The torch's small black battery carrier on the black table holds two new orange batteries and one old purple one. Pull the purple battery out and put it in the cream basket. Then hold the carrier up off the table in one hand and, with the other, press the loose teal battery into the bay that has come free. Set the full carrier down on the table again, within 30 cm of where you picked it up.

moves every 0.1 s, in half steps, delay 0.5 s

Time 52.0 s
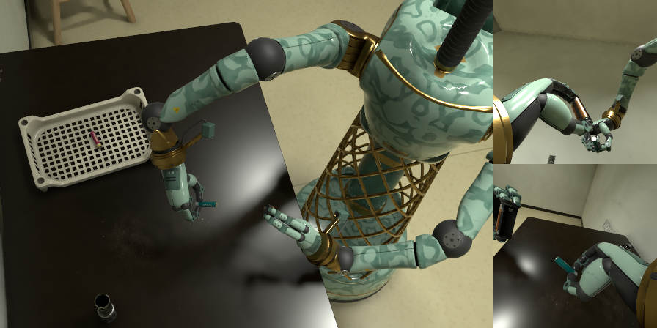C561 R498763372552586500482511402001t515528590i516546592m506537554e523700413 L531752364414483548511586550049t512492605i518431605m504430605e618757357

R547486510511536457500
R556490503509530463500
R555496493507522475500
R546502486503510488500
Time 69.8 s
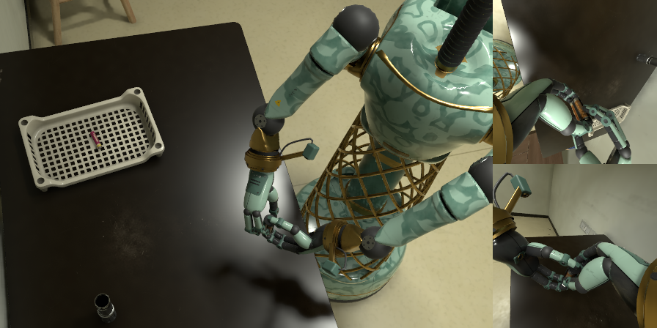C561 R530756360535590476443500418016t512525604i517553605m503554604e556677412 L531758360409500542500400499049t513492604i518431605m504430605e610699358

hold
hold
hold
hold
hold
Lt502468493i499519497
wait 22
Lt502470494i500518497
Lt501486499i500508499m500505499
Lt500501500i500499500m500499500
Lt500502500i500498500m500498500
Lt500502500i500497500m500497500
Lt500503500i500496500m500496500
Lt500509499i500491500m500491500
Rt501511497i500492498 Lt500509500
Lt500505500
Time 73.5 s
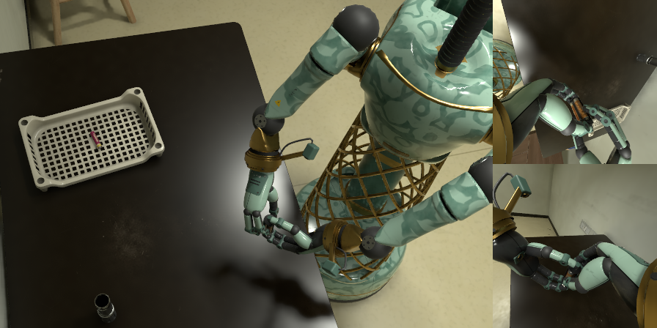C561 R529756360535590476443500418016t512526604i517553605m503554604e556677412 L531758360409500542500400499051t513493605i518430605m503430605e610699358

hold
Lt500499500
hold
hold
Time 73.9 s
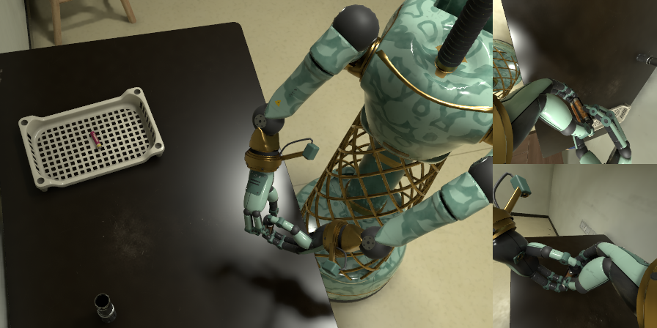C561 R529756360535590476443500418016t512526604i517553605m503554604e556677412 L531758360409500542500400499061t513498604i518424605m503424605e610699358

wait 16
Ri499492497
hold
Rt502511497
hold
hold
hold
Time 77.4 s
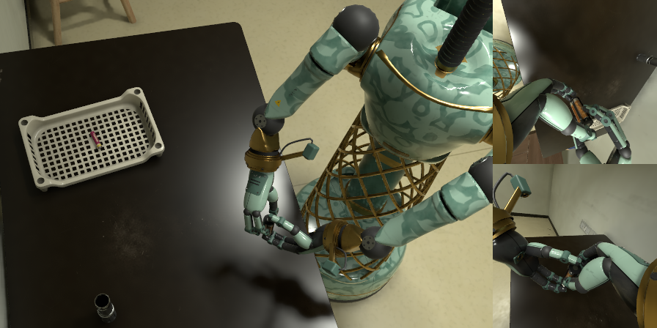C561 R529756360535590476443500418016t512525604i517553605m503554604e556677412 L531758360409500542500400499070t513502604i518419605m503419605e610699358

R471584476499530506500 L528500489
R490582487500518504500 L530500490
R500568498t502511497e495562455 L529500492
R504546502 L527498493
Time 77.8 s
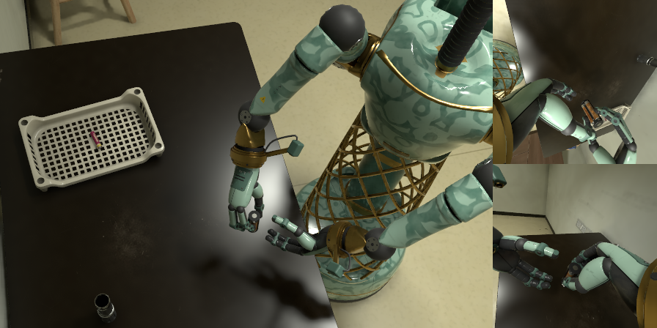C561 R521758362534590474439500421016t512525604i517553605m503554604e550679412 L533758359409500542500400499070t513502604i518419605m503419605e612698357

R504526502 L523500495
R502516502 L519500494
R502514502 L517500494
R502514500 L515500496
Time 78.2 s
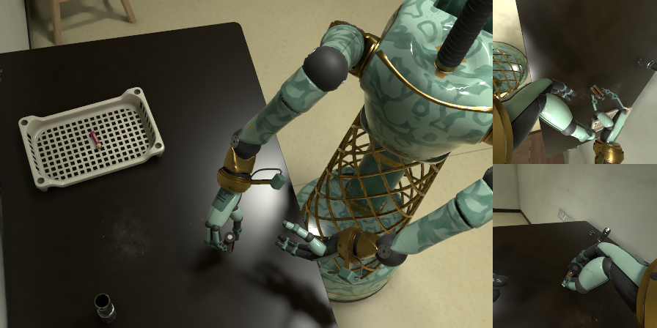C561 R512774358526591467425498434016t512525604i517553605m503554604e546692400 L538759356409500542500400499070t513502604i518419605m503419605e616697355

R504512500 L512500498
hold
hold
R502500502
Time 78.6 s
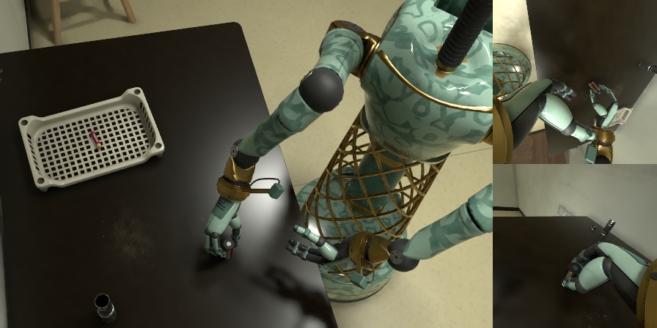C561 R512781358526591467425497434016t512525604i517553605m503554604e546698396 L542759355409500542500400499070t513502604i518419605m503419605e619696353

hold
hold
hold
hold
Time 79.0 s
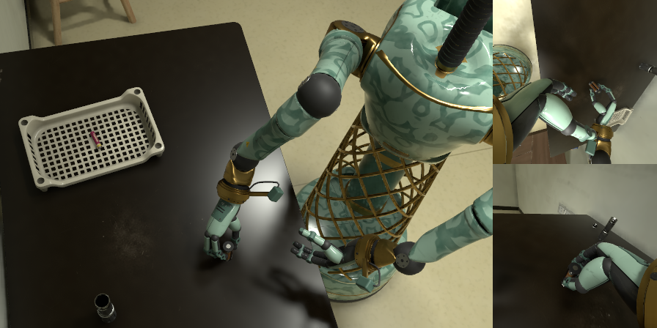C561 R512784358525591467424497435016t512525604i517553605m503554604e545700395 L544759353409500542500400499070t513502604i518419605m503419605e620696353

hold
Rt501511497
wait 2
Ri500493498
Rt501505499i500497499m500499500
Rt500499500i500501500m500501500
Rt500498500i500502500m500502500
Rt500497500i500502500m500503500
Rt500496500i500503500m500504500
Rt500491500i500509500m500509500
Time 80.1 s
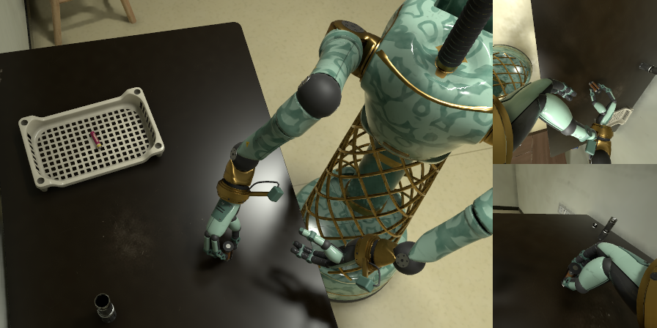C561 R512784358525591467424497435016t512525604i517553605m503554604e545700395 L544759353409500542500400499070t513502604i518419605m503419605e620696353

Rt500490500i500510500m500508500
Rm500506500
hold
hold
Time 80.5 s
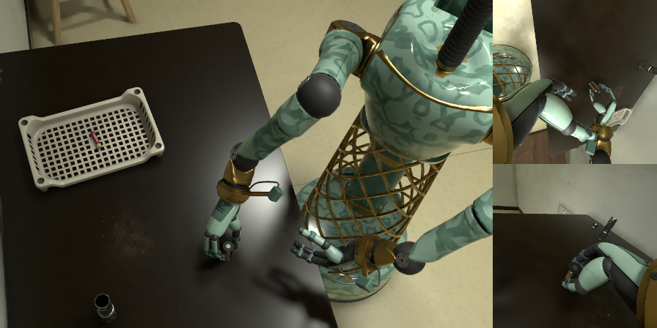C561 R512784358525591467424497435021t512523604i518556605m503557605e545700395 L544759353409500542500400499070t513502604i518419605m503419605e620696353

hold
hold
R499490506
R495474511
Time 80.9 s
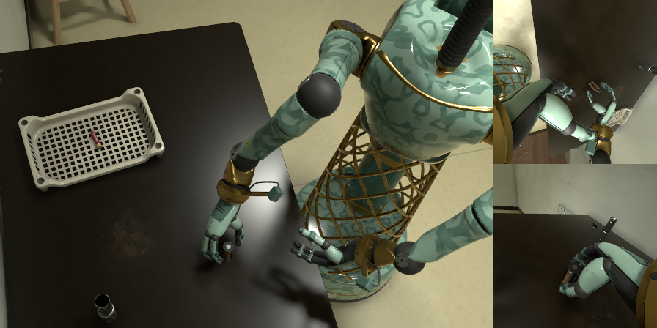C561 R512784358525591467424497435040t512513604i518566605m503565605e545700395 L544759353409500542500400499070t513502604i518419605m503419605e620696353

R492462515
R492458515500502500500
R492452515
R495448511
R497442510e506464531
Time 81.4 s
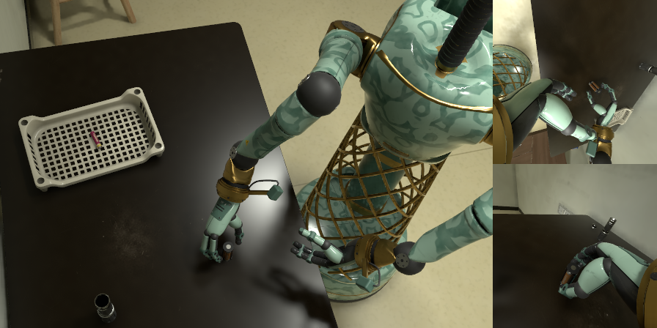C561 R512783358525591467424497435041t512512604i518566605m503566605e545699396 L544759353409500542500400499070t513502604i518419605m503419605e620696353

R497436508e510462535
R499442506e506466533
R500456504e501476524
R502474502
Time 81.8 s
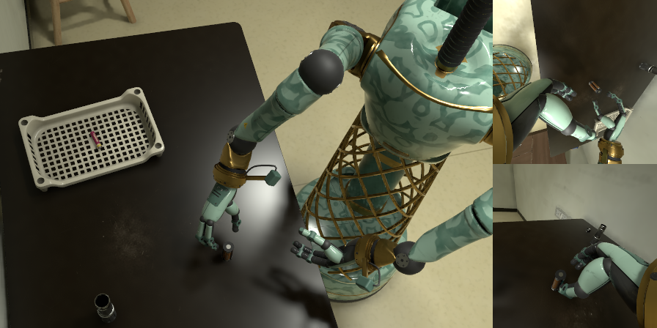C561 R510773361525591467424497435041t512512604i518566605m503566605e545692401 L544758353409500542500400499070t513502604i518419605m503419605e620696353

R502490502
hold
hold
hold
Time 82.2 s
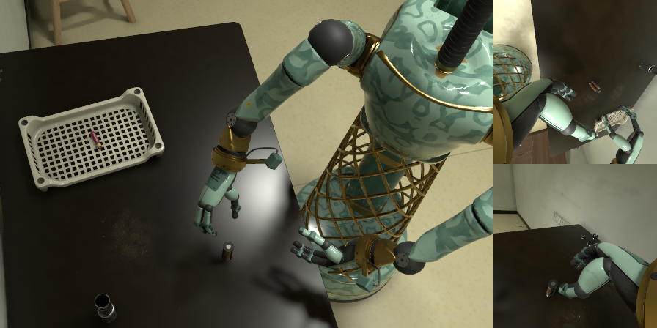C561 R509760363525591467424497435041t512512604i518566605m503566605e547683409 L544758353409500542500400500070t513502604i518419605m503419605e620696353

hold
hold
hold
hold
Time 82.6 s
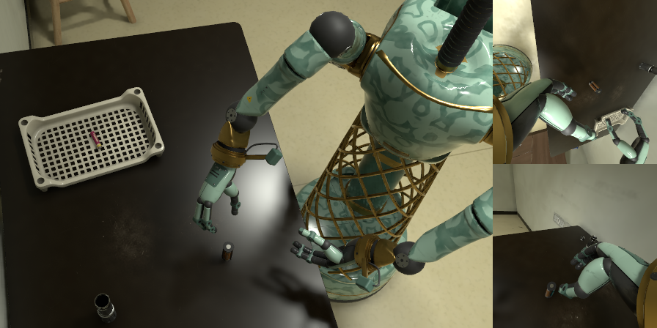C561 R508758363525591467424498435041t512512604i518566605m503566605e547681411 L544759353409500542500400499070t513502604i518419605m503419605e620696353

hold
hold
hold
hold
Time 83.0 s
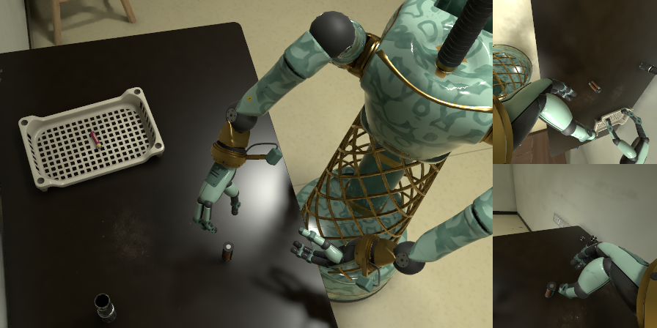C561 R508758363525591467424497435041t512512604i518566605m503566605e547681411 L544758353409500542500400499070t513502604i518419605m503419605e620696353

hold
hold
hold
hold
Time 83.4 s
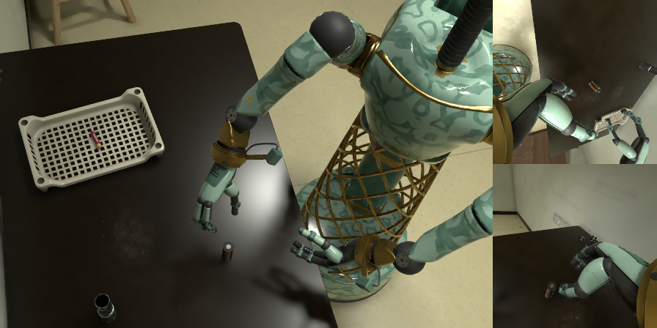C561 R508758363525591467424498435041t512512604i518566605m503566605e547681411 L544759353409500542500400499070t513502604i518419605m503419605e620696353

done
